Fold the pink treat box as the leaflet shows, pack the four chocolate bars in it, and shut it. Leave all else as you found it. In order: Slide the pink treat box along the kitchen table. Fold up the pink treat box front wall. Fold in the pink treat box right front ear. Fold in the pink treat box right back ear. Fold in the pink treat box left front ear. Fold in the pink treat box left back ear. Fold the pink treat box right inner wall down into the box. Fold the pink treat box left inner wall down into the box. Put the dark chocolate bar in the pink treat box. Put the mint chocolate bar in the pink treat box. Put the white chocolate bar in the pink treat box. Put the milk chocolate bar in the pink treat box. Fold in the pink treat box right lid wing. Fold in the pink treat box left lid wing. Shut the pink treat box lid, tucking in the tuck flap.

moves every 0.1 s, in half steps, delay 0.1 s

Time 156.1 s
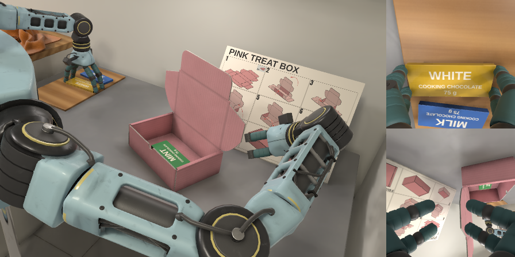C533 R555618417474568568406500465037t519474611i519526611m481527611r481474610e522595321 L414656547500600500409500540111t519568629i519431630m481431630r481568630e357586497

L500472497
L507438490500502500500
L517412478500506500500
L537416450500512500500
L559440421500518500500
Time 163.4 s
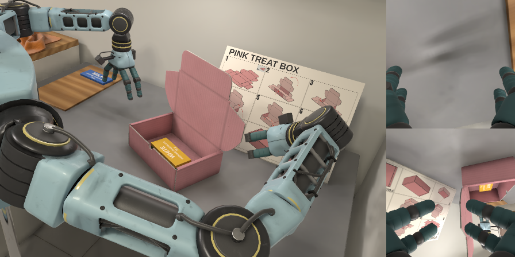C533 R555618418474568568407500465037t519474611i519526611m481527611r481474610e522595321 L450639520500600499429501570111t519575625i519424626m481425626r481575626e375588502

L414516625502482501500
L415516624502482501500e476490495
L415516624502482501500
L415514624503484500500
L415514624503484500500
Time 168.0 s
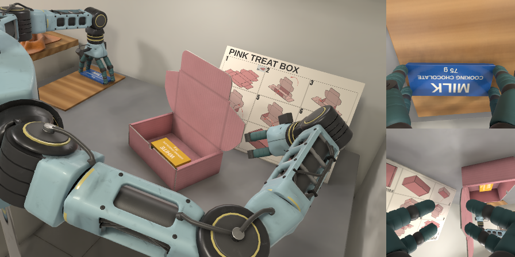C533 R555618418474568568407500465037t519474611i519526611m481527611r481474610e522595321 L421652566500600500416500554111t519568630i519432630m481432630r481568630e377590502

L535420446500508500500
L554444421500512500500e477482498
L571468401498516499500e482490497
L579482391498518499500e493494500
L582488387498520499500e500498500
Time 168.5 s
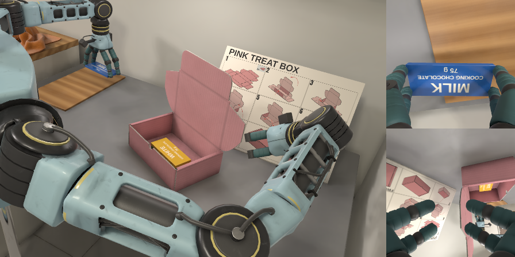C533 R555618418474568568407500464037t519474611i519526611m481527611r481474610e522594321 L433641549500600501421499561111t519568630i519432630m481432630r481568630e372587502

L582490384498520499500
L582492384497520500500i500530506m500529506r500475506
L582492384497520500500
L583492385498520499500
L582490384498520499500i500528506m500528506
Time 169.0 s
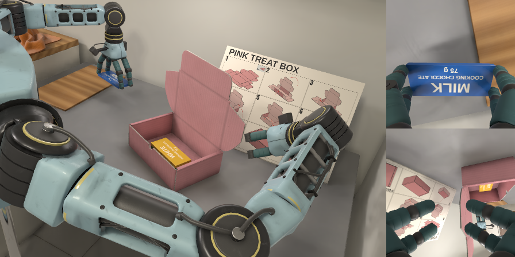C533 R555618418474568568407500465037t519474611i519526611m481527611r481474610e522594321 L448640529500600501429499570111t519568630i519432630m481432630r481568630e376588502

L580490383498518499500
L577490383498516499500e561502505
L570486380500512500500
L562484377500508500500
L556482375
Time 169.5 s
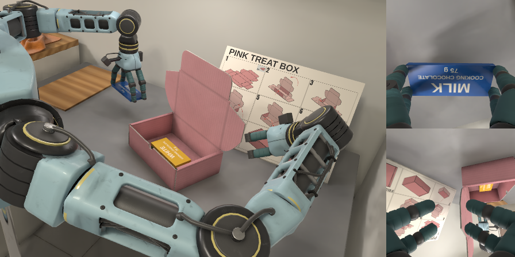C533 R555618418474568568406500465037t519474611i519526611m481527611r481474610e522594321 L463637506500600501436499577111t519568630i519432630m481432630r481568630e387588503

L558484376
L565488379498502499500
L575492383
L579496387
L583498389e607500470
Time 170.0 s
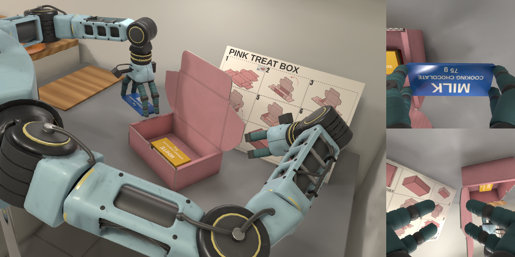C533 R555618417474568568406500465037t519474611i519526611m481527611r481474610e522594321 L477635482500600501438499578111t519568630i519432630m481432630r481568630e403590501

L584498391
L584498391
L584496391i500529506r500476506
L579498397
L556498425
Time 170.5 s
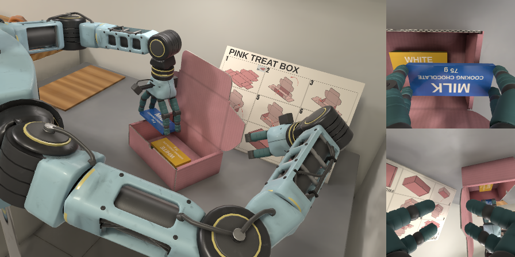C533 R555618417474568568406500465037t519474611i519526611m481527611r481474610e522594321 L494635460499600501438499578111t519568630i519432630m481432630r481568630e425590492

L532498457
hold
hold
hold
hold
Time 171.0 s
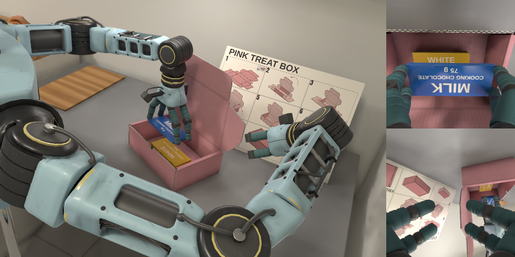C533 R555618417474568568407500465037t519474611i519526611m481527611r481474610e522594321 L498635455500600501438500578111t519568630i519432630m481432630r481568630e430590488

hold
hold
L495500504
hold
hold
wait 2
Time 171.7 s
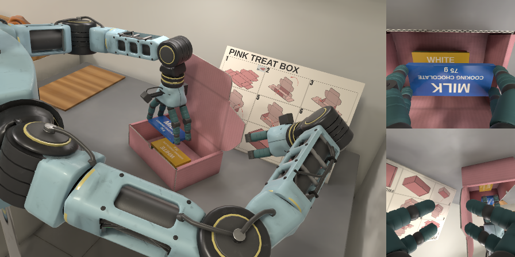C533 R555618417474568568406500465037t519474611i519526611m481527611r481474610e522594321 L498635455500600500438500578111t519568630i519432630m481432630r481568630e429590488

L512514481
L524534465
L524556465
L514570478i500530506r500477505
L504568491
L498556496498500499500
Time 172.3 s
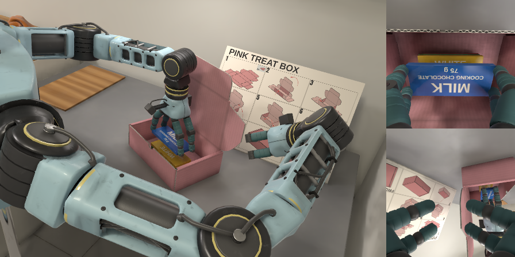C533 R555618417474568568406500465037t519474611i519526611m481527611r481474610e522594321 L502646450500600500438500578111t519568630i519432630m481432630r481568630e433595484

L496536499
hold
hold
hold
hold
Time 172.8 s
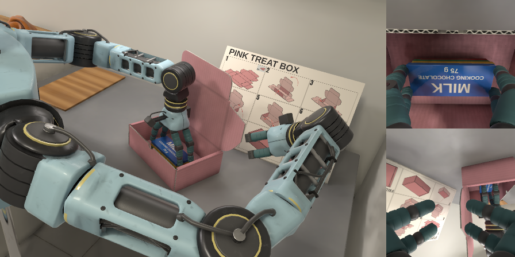C533 R555618417474568568406500465037t519474611i519526611m481527611r481474610e522594321 L501650450500600500438500578111t519569630i519433630m481432630r481569629e432597484

Lt500486505i500522506m500521506r500483506
L497498500t500495502i500507503m500507503r500494503
L497484500t500501499i500499499m500499499r500501499
L497470500t500503498i500497498m500497498r500503498
L497470500t500505497i500495497m500495497r500505497
L497478500t500507496i500492496m500492495r500507496
Li500493496r500505497
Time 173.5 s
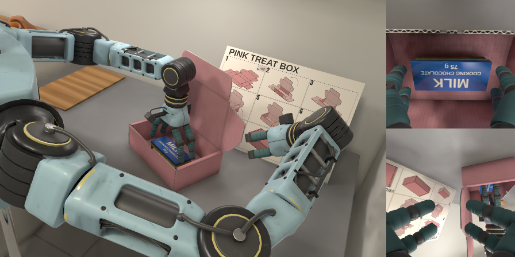C533 R555618417474568568407500465037t519474611i519526611m481527611r481474610e522594321 L501646450500600500438500578111t519575626i519426627m481426626r481574626e433595484

hold
Lr500502499
hold
Le503492500
R497488500e500492503 L498490499e503484500
R497474500e500476503 L497476500e504470498
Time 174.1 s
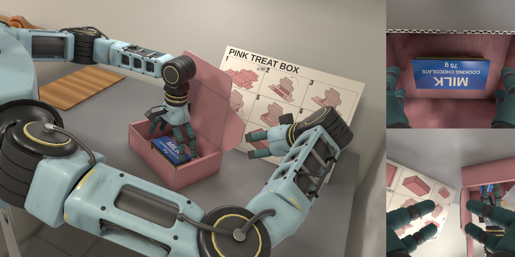C533 R555618417474568568407500465037t519474611i519526611m481527611r481474610e522594321 L501646450500600500438500578111t519577625i519423624m481423624r481577625e433594484

R497454500e502458504 L497456500e502456497
R496438499e502446504 L497438500e502444497
R496430499e501440506 L497430500e504438498
R497430500e502438504 L497430500e504436498
R497438500e502442504 L497438500e504442498
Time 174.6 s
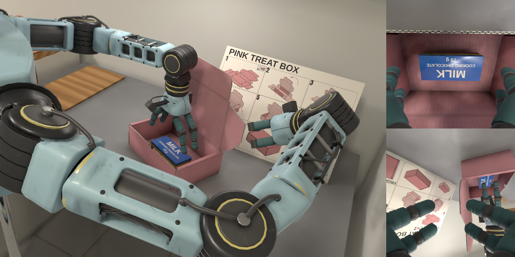C533 R555608417474568569406500465037t519474611i519526611m481527611r481474610e522584321 L501636450500600500438500578111t519577625i519423624m481423624r481577625e433584485

R497446500e502448504 L497446500e502448497
R497448500e500448503 L497448500e502448497
R497454500e500448503 L497454500e502448497
R497466500e500460503 L497468500e502462497
hold
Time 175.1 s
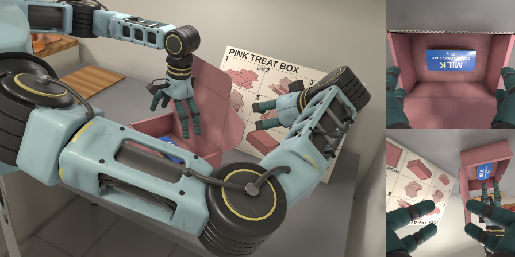C533 R555597417474568568407500465037t519474611i519526611m481527611r481474610e522573321 L501625450500600500438500578111t519577625i519423624m481423624r481577625e433573484

hold
hold
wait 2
R496498499t500499501i500501501r500499501
Rt500493509i500507509m500506508r500493509
Rt500481517i500520517m500520517r500479518
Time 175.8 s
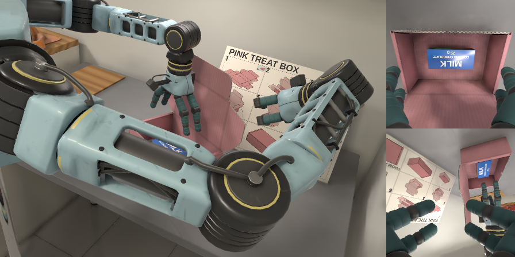C533 R555596417474568568406500465038t519473611i519527611m481527611r481474611e522572321 L501624450500600500438500578111t519577625i519423624m481423624r481577625e433573484

Rt500468518i500532519m500533519r500467519
Rt500468512i500529514m500529514r500471514
Ri500524505m500523505r500477505
Rm500512501
Rt500497500
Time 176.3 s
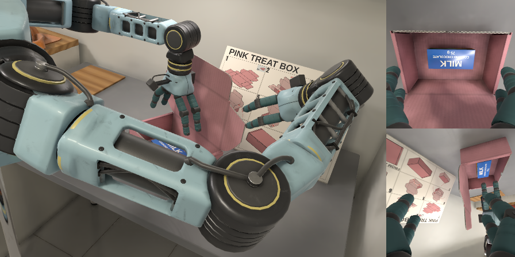C533 R555596417474568568407500465111t519435631i519562631m481562631r481438631e522572321 L501624450500600500438500578111t519577625i519423624m481423624r481577625e433573484

Ri500502500
Rt500508500i500490500m500491500r500509500 L488492506494494501500t500491505i500509505m500508505r500490505
Rt500512500i500487500m500488500r500513500 L461470528480476503500t500487507i500513507m500512507r500486507
Rt500511500i500488500m500489500r500512500 L435446554465456504500t500487506m500512506r500487506
Rt500511500i500489500m500489500r500511500 L416430572454442505500t500489503i500511504m500512504r500489503
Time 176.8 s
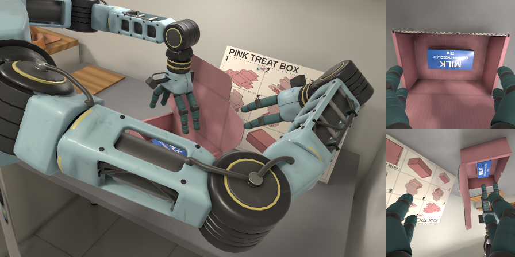C533 R556596417474568569407500465098t519443631i519557631m481557632r481443631e522572321 L499622452500600495432504574111t519568630i519431629m481430629r481569629e427573489

Rt500511500i500488500m500489500r500512500 L413426580446436505500t500487500i500510501m500511501r500488501
Rt500511500i500488500m500489500r500512500 L426428579445434507500t500488500i500513500m500513501r500487500
Rt500511500i500488500m500489500r500512500 L443432580442432507500t500489500i500511500m500512500r500488500
Rt500511500i500488500m500489500r500512500 L461436578442432507500t500488500i500511500m500512500r500489500e417496528
Rt500511500i500488500m500489500r500512500 L476438579442430507500t500488500i500511500m500511500r500488500
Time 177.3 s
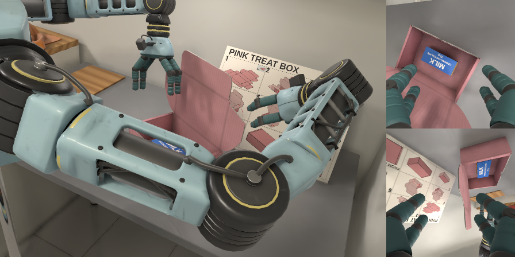C533 R555596417474568568407500465067t519458631i519541631m481543632r481459631e522572321 L485608467507592460408521533088t519551631i519447631m481447631r481552631e406574499

Rt500511500i500488500m500489500r500512500 L483442580442432507500t500489500i500511500m500512500r500488500
R495502504500498500500t500511500i500489500m500489500r500511500 L487442578444432505500t500488500i500511500m500512500r500488500
R486514512500490500500t500505500i500495500m500494500r500505500 L493444577444432505500t500488500i500511500m500512500r500488500
R479528522500482500500t500505500i500495500m500494500r500505500 L503444572445432507500t500488500i500511500m500512500r500488500
R474536528500476500500t500503499i500497499m500496499r500503499 L528444563445432507500t500495500i500512500m500512500r500488500
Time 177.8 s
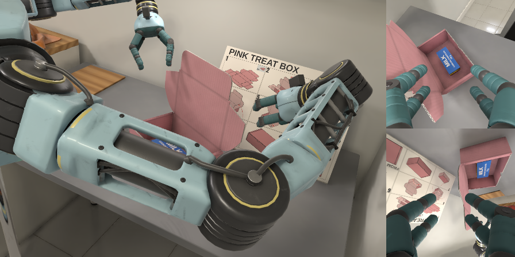C533 R554597418472568568408500462039t519473632i519528631m481529632r481473631e522573323 L483596481528571436404519478054t519532631i519462631m481463631r481536631e394574502

R474540531501472498500t500508498i500489497m500489497r500511497 L556450549449436504500t500495500i500512500m500510500r500495500
R474542531501472498500t500501500i500499500m500497500r500501500 L581468518455446504500t500497500i500505500m500505500r500495500
R472542531501472498500 L589488494466458502500i500505500m500504500r500497500
R472542531500472500500 L566498485479474502500t500496499i500505499m500506499r500492499
R474538528498474499500 Lt500499500i500503500m500502500r500498500
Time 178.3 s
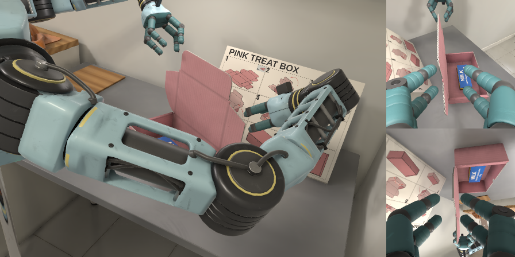C533 R549606425460568562416500445032t519476631i519524631m481524631r481477631e523577332 L496589488551552432419502441037t519526631i519473631m481473631r481526631e398576501

R480526520m500501500
Lm500499500
hold
hold
hold
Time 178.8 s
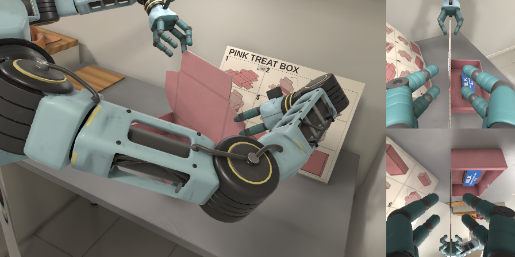C533 R546610428455569557422500438034t519475631i519525631m481525631r481475631e523578337 L499589487554550432422500438034t519525631i519475631m481475631r481524631e398577500

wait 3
R496496499 L500498497
hold
hold
R498498499
hold
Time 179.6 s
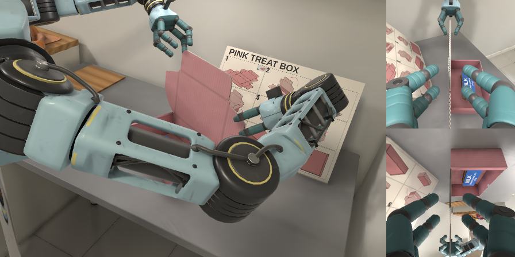C533 R546610428455569557422500438034t519475631i519525631m481525631r481475631e523578337 L500589487554550432422500438034t519525631i519475631m481475631r481525631e398577500

hold
R495516514498496503500t500506500i500495500m500494500r500505500 L505506486504498495500t500495500i500506500m500505500r500494500
R490534530496492505500 L515512476505496494500e498504499
R480546540496492505500t500506500i500495500r500505500 L521520468505496494500t500494500i500506500m500505500e504506498
R472548541t500506500i500495500m500494500r500505500 L524522468t500494500i500506500m500505500r500494500
R474534528t500506500i500495500m500494500r500505500 L525522466t500494500i500506500m500505500r500494500
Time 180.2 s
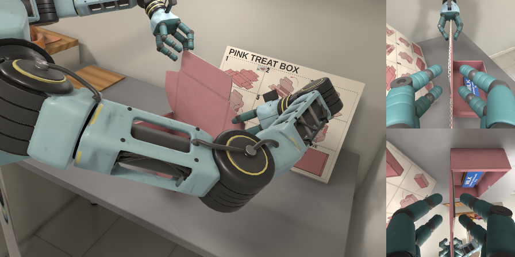C533 R544616434451568554424497435022t519482631i519520631m481519631r481480631e522580344 L503591483556550434423504437021t519519631i519481631m481480631r481519631e398578500

Rt500506500i500495500r500505500 L524520468501500498500t500494500i500506500m500505500r500494500
Rt500506500i500495500m500494500r500505500 L516516475t500494500i500506500m500505500r500494500
Rt500506500i500495500m500494500r500505500 Lt500494500i500506500m500505500r500494500
R498500499t500506500i500495500m500494500r500505500 Lt500494500i500506500m500505500r500494500
Rt500506500i500495500m500497500r500505500 Lt500494500i500506500m500505500r500494500
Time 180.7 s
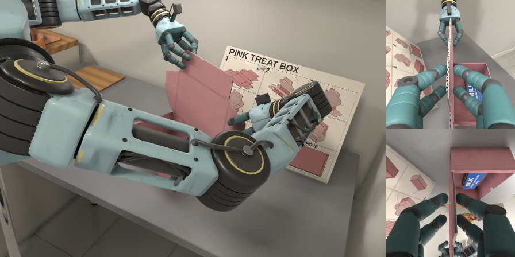C533 R542618435451568554424497435006t519491631i519513631m481512632r481487631e522581345 L506594479557550435423505437004t519510631i519489632m481487631r481510631e401579499

Ri500495500m500500499r500505500 Lt500494500i500501500m500505500r500494500
Ri500495500r500505500 Lm500505500r500498500
Ri500500499r500505500 Lt500500499m500505500r500500499
Rt500504498i500495498m500495498r500504498 L498500496504500495500t500496498i500509497m500505498r500494497
Rt500509495i500488494m500487495r500509495 L490502490520500477500t500491496i500516493m500512494r500486494
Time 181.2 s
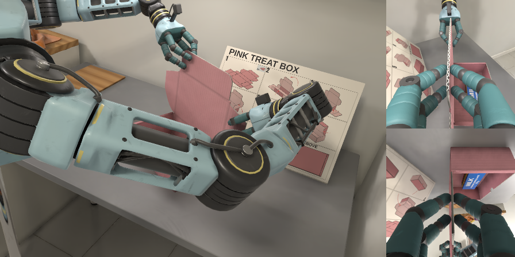C533 R542619435451568554424497435000t519494632i519511631m481512631r481494631e522581345 L506594479557550435423505437000t519506631i519490632m481491632r481508631e400579499

Rt500513493i500480490m500481491r500515491 L480504483539500454500t500486493i500522489m500517490r500480489
Rt500513493i500479489m500480490r500515491 L472508477552500437500i500522488m500518490r500479489
Ri500480490m500481491r500514492 L469514474560500430500i500523488
L471520476562500427500i500522488m500516491e406518492
L472524477563502425500t500490495
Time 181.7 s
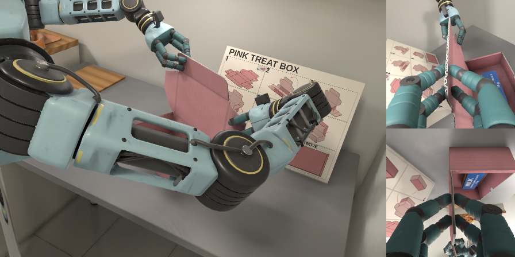C533 R542619435451568554424497435000t519496631i519509631m481510630r481496629e522581345 L502596475576542450435553445000t519503630i519490632m481493630r481507631e385583500

L474530481565502423500
L479534482565502423500
L482538484565500423500
L487540488565500423500
L492542491565498423500
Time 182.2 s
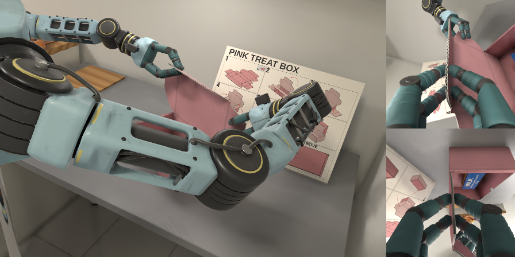C533 R542619435451568554424497435000t519496631i519509631m481510630r481496629e522581345 L499601472591516462475594479000t519503630i519490632m481493630r481506631e372593493

L497544498565498423500
L498546503565496423500e527648350
L500546507565496423500e552622354
L504544511563496422500e575592373
L509542512561496425500e587560403
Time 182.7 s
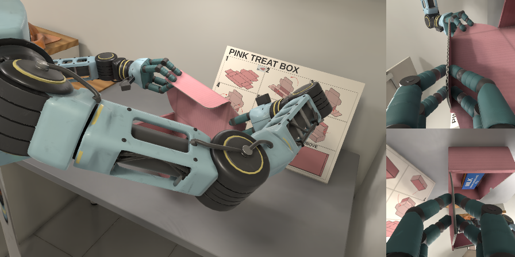C533 R542618435451568554424497435000t519496631i519509631m481509630r481496629e522581345 L499608472591484461526594521000t519503630i519490632m481492630r481506631e377620467

L506530509543496445500e571534438
L502518504
Li500523488m500519490r500482490
hold
L497504500501500498500
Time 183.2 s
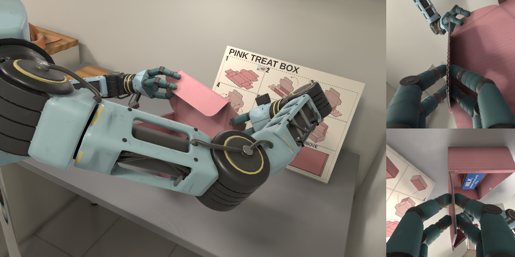C533 R542619435451568554424497435000t519496631i519509631m481509630r481496629e522581345 L500611473586470458547580538000t519504630i519490632m481491630r481505631e386624459

L499504502
hold
hold
L493500500492500511500t500492496i500518492m500515493r500486493
L483498502482500521500t500497499i500506498m500505498r500495498
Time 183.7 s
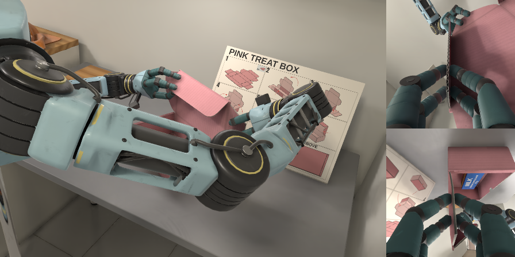C533 R542619435451568554424497435000t519496631i519509631m481509630r481496629e522581345 L500611473586470458546580538000t519504630i519490632m481491631r481505631e386624459

L446500515476500529500t500501500i500499500m500499500r500501500
L412502531479500532500t500503500i500497500m500497500r500503500
L397498551501510526500t500505500i500496499m500496499r500506500e407460551
L407490558527522518500t500519500i500485498m500484499r500518500e441446576
L433482560550534510500t500518500m500486500r500518500
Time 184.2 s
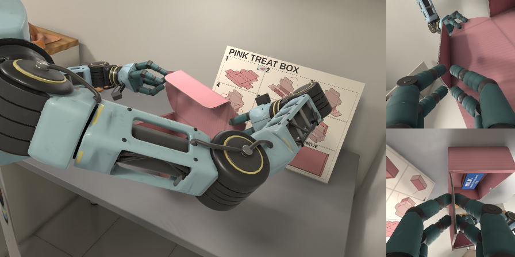C533 R542618435451568554424497435000t519496631i519509631m481509630r481495629e522581345 L485611481588486454532588535018t519515631i519481632m481482631r481515631e370619466

L457478558565538503500i500490499m500490500r500514500
L474474555574542498500t500506500i500497500
L482474554576542495500
L490476550578542496500
Rt500512494i500480490m500481490r500513493 L495480546578542496500
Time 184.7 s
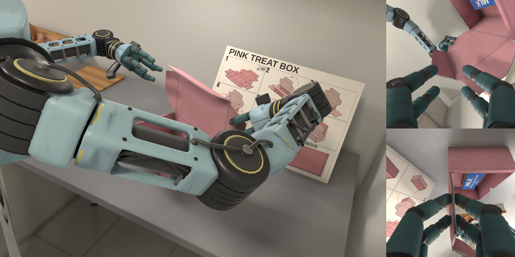C533 R542619435451568554424497435000t519496631i519509631m481509630r481495629e522581345 L480608490573511432546566560034t519524631i519474631m481475631r481525631e377608483

L506486539578542496500
L516492535578542496500
L530498530578542496500
L541506526578542496500
L547512520579542494500
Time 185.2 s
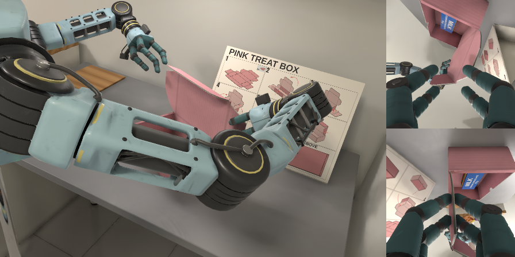C533 R542619435451568554424497435000t519496631i519509631m481509630r481495629e522581345 L484608497553546429567528569033t519525631i519475631m481475631r481525631e393596493

L548514516575540493500
L536508509555528496500
L519504504
L507500500
hold
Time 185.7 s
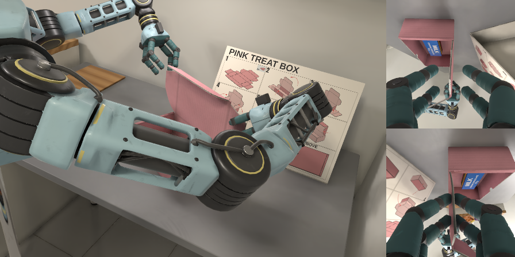C533 R542619435451568554424497435000t519496631i519509631m481509630r481495629e522581345 L491610499542568440580503560033t519525631i519475631m481475631r481525631e403590494

hold
hold
L509516484t500495500i500505500m500504500r500495500
L518532469
L527546458i500505500m500504500r500495500
L528546456t500495500i500505500m500504500r500495500
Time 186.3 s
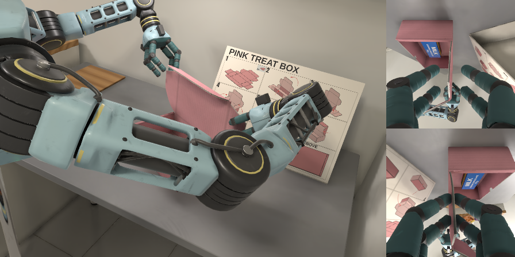C533 R542619435451568554424497435000t519496631i519509631m481509630r481495629e522581345 L493613497542568440580503560026t519521631i519478631m481478631r481521631e404592493

L521534466t500496500i500505500m500504500r500495500
Lt500496500i500505500m500504500r500495500
Lt500495500i500505500m500504500r500495500
Li500505500m500504500r500495500
Lt500495500i500505500m500504500r500495500
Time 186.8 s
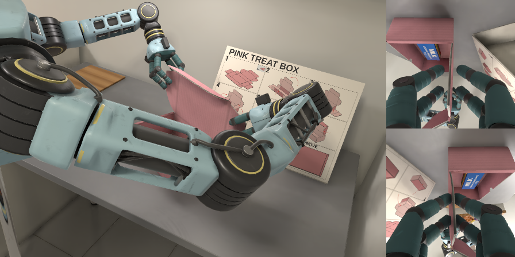C533 R542619435451568554424497435000t519496631i519509631m481509630r481495630e522581345 L496619492542568440580503560013t519514631i519485631m481483631r481515631e405595491

Lt500495500i500505500m500504500r500495500
Lt500495500i500505500m500504500r500495500
Lt500495500i500505500m500504500r500495500
Lt500495500i500505500m500499500r500495500
R497498498500504500500 L497498498500496500500t500499500i500502500m500501500r500499500
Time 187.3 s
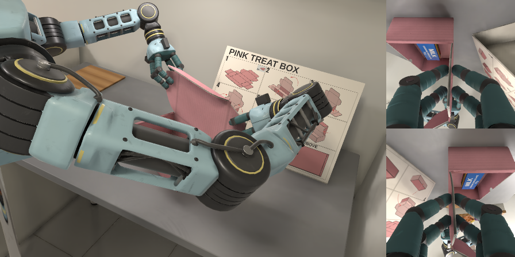C533 R542619435451568554424497435000t519496631i519509631m481509630r481495629e522581345 L496619492543568440580503560000t519508631i519491632m481489631r481508631e405595491

R490498493500528500500 L492500491500474500500t500496498i500509496m500507498r500493497e456512505
R482498487498554499500 L483500482502448501500t500491495i500516492m500515494r500486493e415522504
R470498483498572499500 L476500475502428501500t500488493i500520489m500518491r500482490e390526500
R466498482498582499500 L476498469502418501500i500518490m500515493e389522495
R464498485500586500500 L478498466502414501500r500484491e403514493
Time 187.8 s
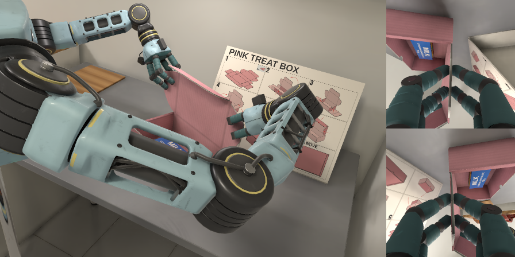C533 R540619434469570564409498458000t519495631i519509631m481509630r481495629e521582329 L494619490556569455560503580000t519507631i519493631m481492630r481506630e390598492

R462498491500586500500t500512494r500512494 L485496464500414500500m500514493r500485492e424512488
R459498494500586500500 L489496462501414498500i500516491e449516484
R458498499500586500500 L493496460501414498500
R459498504500586500500 L500496460501412498500
R463498510501586498500 L504496461501412498500
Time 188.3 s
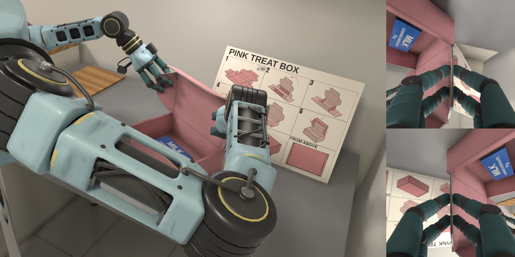C533 R534619433511571569401499516000t518495631i519508631m481508630r481495630e519580319 L492619485571570496505501600000t519507630i519494630m481492630r481506630e380602489

R468498516501588498500 L510496463501410498500
R470496520501588498500 L514496465502410501500
R472496524501590498500 L518496466502410501500
R473498522504586495500 L517496468504414498500
R471504508514564485500 L502504467511438486500
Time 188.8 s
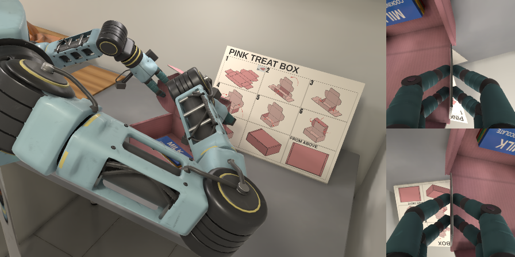C533 R529618436551571549431500572000t518495631i519508631m481508630r481494630e519589336 L494619479558570541442500582000t519507630i519494630m481492629r481506630e396612479

R467514490525538474500 L486512465522464471500
R464522478532516464500t500513494i500482490m500483491r500515493e482532487 L472520464530484463500
R462526471536506459500 L466526465534494458500
R463532472535502456500 L467532468537498458500
R465536474535500456500 L467536470537500458500
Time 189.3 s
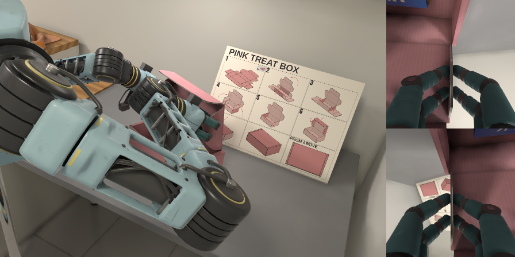C533 R524621434571550549444498583000t518495631i519508631m481508630r481494630e515596336 L490622474562550560430502571000t519507630i519494630m481492629r481506630e390616474

R468538476535500456500 L469538472537502458500
R470542477537498458500 L472542474537502458500
R471544478538498456500 L474546475537502458500
R474544481534498458500 L477546478536502459500
R480534487526498469500 L483536482526502469500
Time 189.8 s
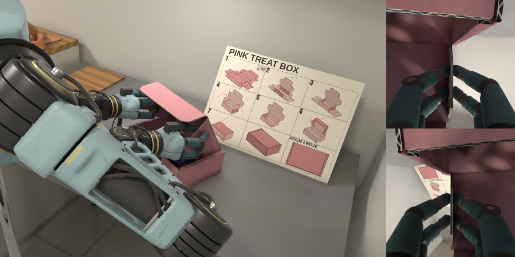C533 R518629429581511558443494582000t518495631i519508631m481508630r481494630e509604333 L485629469572510569431506572000t519507630i519494630m481492630r481506630e380618471

hold
R492506497506500492500
L498504496
hold
L500502497502500501500
